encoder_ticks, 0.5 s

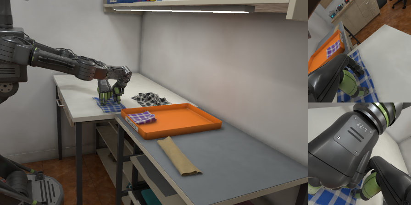R joints 75 11 -85 45 112 -61 -67, 589 -13 817, 2 0 -100, 2 100 0, 35, tips 13 7 124, 21 57 125, 4 57 125, -10 40 66, -21 39 59. L joints 69 18 -81 76 94 -56 -42, 491 -43 816, 0 -1 -100, 2 100 -1, 34, tips 13 -6 124, 21 -55 125, 4 -56 125, -10 -40 66, -21 -39 60. Torso joints 385. Base. Camera 93 -1503 1318, 43 85 -30, 90 -43 7
2903,2177,1078,2558,3322,1351,1289,35,13,7,124,21,57,125,4,57,125,-10,40,66,-21,39,59,2831,2252,1122,2909,3118,1407,1568,34,13,-6,124,21,-55,125,4,-56,125,-10,-40,66,-21,-39,60,385,0,0,2048

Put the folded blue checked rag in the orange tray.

2900,2176,1079,2556,3321,1352,1287,35,13,7,124,21,57,125,4,58,125,-10,40,65,-21,39,59,2829,2251,1121,2906,3117,1407,1566,33,14,-13,124,21,-57,126,4,-57,126,-10,-40,66,-21,-40,60,385,0,0,2048
